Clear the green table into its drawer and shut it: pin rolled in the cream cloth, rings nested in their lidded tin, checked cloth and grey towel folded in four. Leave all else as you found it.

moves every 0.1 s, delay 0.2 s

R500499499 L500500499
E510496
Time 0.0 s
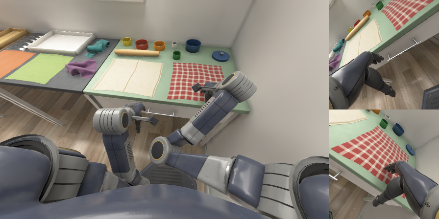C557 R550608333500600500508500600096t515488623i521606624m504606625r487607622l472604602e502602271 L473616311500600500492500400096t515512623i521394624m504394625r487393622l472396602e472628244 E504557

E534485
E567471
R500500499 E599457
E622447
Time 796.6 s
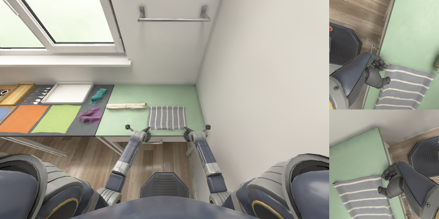C554 R544697342462547579542585469028t515525624i521568626m504568626r488569622l472571609e555632234 L468697342540548578543415530027t515474625i521432625m504432625r487431622l473430609e445632237 E500554

R503492489 L497493489
R503493490 L497493490
R503494491 L497493491
R501496494 L499496494
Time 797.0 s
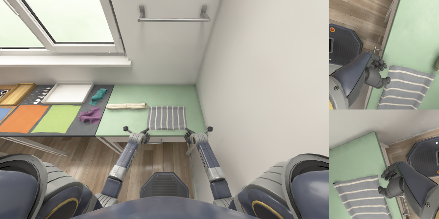C554 R545694337462547579542585469028t515525624i521568626m504568626r488569622l472571609e557631230 L467694338540548578543415531027t515474625i521432625m504432625r487431622l473430609e444632233 E500554

R500498497 L500499497
hold
hold
R500495501502495496500t500499500i500502500m500501500r500501500l500501500 L500494503502505503500t500502500i500499500m500499500r500499500l500499500
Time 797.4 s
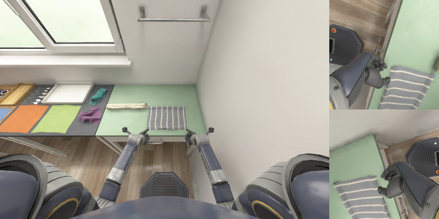C554 R545693336462547579542585469028t515525624i521568626m504568626r488569622l472571609e559631228 L466693336540548578543415531027t515474625i521432625m504432625r487431622l473430609e442631231 E500554

R500490503504490493500t500498500m500502500r500502500l500502500 L500489507504510507500i500498500m500498500r500498500l500498500
R499488503505489492500 L500487509506513509500t500502500
R499488503505489492500t500498500i500502500m500502500r500502500l500502500 L500487509506513509500t500502500i500498500m500498500r500498500l500498500
R499488504504488491500 L500487509505512509500
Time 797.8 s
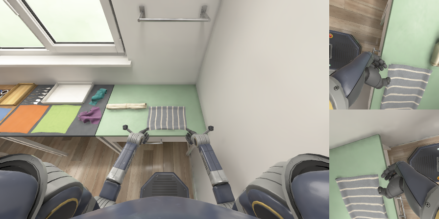C554 R545690337457547577552583479031t515524624i521569626m504570626r488570622l472572609e559631227 L467690339545547575553418520031t515476625i521430625m504430625r487430622l473428609e443631231 E500554

R499488504504488491500t500498500i500502500r500502500l500502500 L500486509505512509500t500502500i500498500r500498500l500498500
R498488504505489492500m500501500r500501500 L500487509506513509500i500499500m500499500
R499488503505489492500i500501500m500502500r500501500l500502500 L501487509506513509500t500502500i500498500m500498500r500498500l500498500
R499488503505488492500 L501486509505512509500i500499500
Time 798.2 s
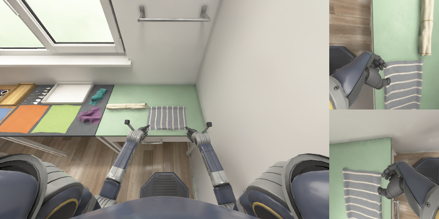C554 R544685339450548572565576494034t515522624i521572626m504571626r487572622l472574609e560630226 L467684343553548570566425502034t515478625i521428625m504429625r487428622l473426609e443632232 E500554

R499488503505488492500t500498500i500502500r500502500 L501486510505512509500t500502500i500498500m500498500r500498500l500498500
R499488504505489492500l500501500 L501488510506512509500i500499500
R499489504505489492500m500501500l500501500 L501488510506512509500t500502500i500498500m500498500r500498500l500498500
R499489504505488492500l500501500 L500488511505512510500i500499500m500499500
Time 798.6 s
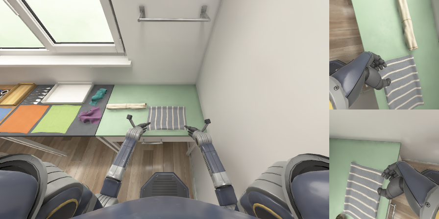C554 R544680340444550566573567511037t514521624i521573626m504573626r487574622l472575609e561630226 L468679347559551563574435483038t515480625i521426625m504426625r487426622l473424609e444632233 E500554

R499490503504489492500t501498500i500502500m500502500r500502500l500502500 L501489511504512510500t501502500i500498500m500498500r500498500l500498500
R498490503504490491500 L501490512504511511500
R498490504504490489500t500497500i500502500m500502500r500502500l500503500 L501490512504509513500t500503500i500498500m500498500r500498500l500498500
R498491504503491489500t500498500 L502490513503509513500
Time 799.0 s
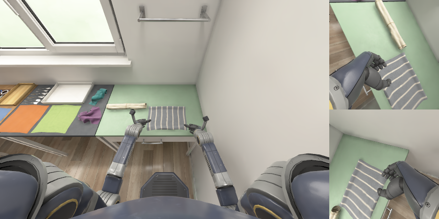C554 R543676341440553560577558526040t515519624i521575626m504574626r487575622l472577609e561630226 L468675352561555557578447467041t515481625i521425625m504425625r487424622l473422609e445632236 E500554

R498491503503491489500t500498500i500502500m500502500r500502500 L502492513503509513500t500503500i500497500m500498500r500498500l500497500
R499492503503491488500 L501492514503509513500i500498500
R499493503503492488500t500498500i500502500m500503500r500503500l500502500 L502492514503509513500t500503500i500497500m500497500r500497500l500497500
R498493503503492488500r500502500 L502492514503509513500t500502500
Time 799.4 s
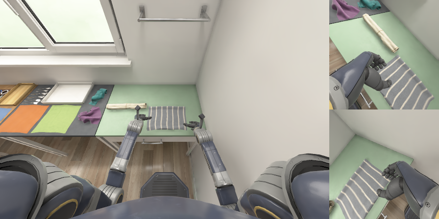C554 R542673343442562553582540542045t515517624i521577626m504577626r487577622l472579609e561630227 L469671358556565551581467452047t515484625i521422625m504422625r487422622l473419609e448633242 E500554

R498493502503491488500t500497500i500502500r500502500l500503500 L502492513503510513500t500503500i500498500m500497500r500497500l500498500
R498493502503491488500t500498500 L502492513503509513500
R498493503503492488500t500497500i500503500m500502500r500502500l500502500 L502492514504509513500t500502500i500498500m500498500r500498500l500498500
R498493503503492488500 L502492514504509513500
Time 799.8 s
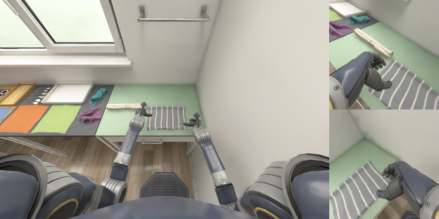C554 R542670344447569549581525552049t515515624i521579626m504579626r487580622l472582609e561630227 L470668364551573546579483441052t515487625i521420625m504419625r487419622l473417609e449633246 E500554

R498493503503491489500t500498500i500502500m500503500r500503500l501502500 L502493513503509513500t500502500i500497500m500498500r500498500l500498500
R497493503503491489500r500502500 L502493513503509513500
R498493502503492488500t500498500i500502500m500502500r500502500l500502500 L502493513503510513500t500503500i500498500m500498500r500498500l500498500
R498494502503492488500l500501500 L502494512503510512500
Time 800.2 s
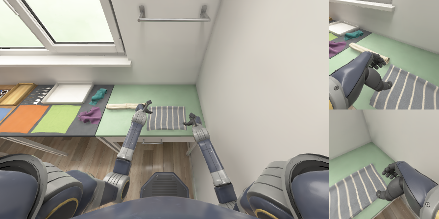C554 R541668346453576546577509563054t515512624i521581626m504581626r487582622l472584609e561631228 L470666370542580544571501430056t515489625i521417625m504417625r487417622l473414609e452632251 E500554

R498494503503492488500t500497500i500503500m500502500r500502500l500502500 L501494512503510511500i500498500m500498500r500498500
R498494503503491488500 L501495512504511510500
R498494502502491488500m500502500r500502500 L501495512504513510500t500501500r500498500l500499500
R499495502502491488500l500501500 L501496512503513510500
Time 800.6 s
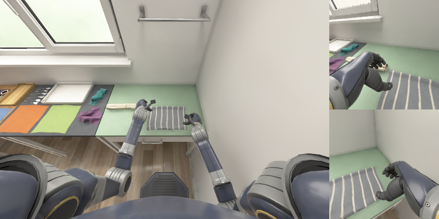C554 R541665348464582543567491574059t515510624i521584626m504584626r487584622l472587609e561631229 L471663377533585542556518419061t515491625i521415625m504415625r487415622l473413609e453632256 E500554

R498495503502491489500t500499500i500501500m500502500r500502500 L501496512503513509500t500502500i500499500m500499500l500499500
R498496503502491489500l500501500 L501497511503513509500
R499496503502491489500t500498500i500502500l500501500 L501497511503513509500i500498500m500498500r500499500l500499500
R499496502502491489500r500501500 L501497511504513509500
